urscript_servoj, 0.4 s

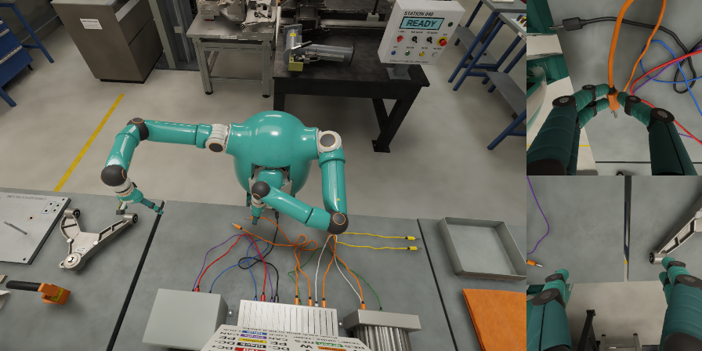R joints 8 102 18 101 -76 103 -74, 346 -501 1077, -1 -1 -100, 1 -100 1, 126, tips 0 -75 146, 12 74 147, -12 74 147. L joints 86 24 -67 122 -100 94 107, 266 -55 931, -2 -11 -99, 100 -8 -1, 9, tips 0 12 145, 12 -15 147, -12 -14 146. Torso joints 473. Base. Camera 799 26 1972, -59 -5 -80, -8 100 0
servoj([0.1438, 1.7784, 0.3104, 1.7567, -1.3214, 1.7924, -1.2894]) # right
rq_move(0) # right
set_thumb([0.000, -0.075, 0.146]) # right
set_index([0.012, 0.074, 0.147]) # right
set_middle([-0.012, 0.074, 0.147]) # right
servoj([1.5007, 0.4236, -1.1632, 2.1228, -1.7419, 1.6396, 1.8762]) # left
rq_move(237) # left
set_thumb([0.000, 0.012, 0.145]) # left
set_index([0.012, -0.015, 0.147]) # left
set_middle([-0.012, -0.014, 0.146]) # left
set_torso([0.473])
set_base([0.000, 0.000, 0.0000])

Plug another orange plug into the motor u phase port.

servoj([1.5235, 0.6269, -0.9929, 2.2980, -1.5723, 1.7257, 2.1925]) # left
rq_move(254) # left
set_thumb([0.000, -0.010, 0.133]) # left
set_index([0.012, 0.003, 0.139]) # left
set_middle([-0.012, 0.004, 0.138]) # left
set_base([0.000, 0.000, -0.0001])
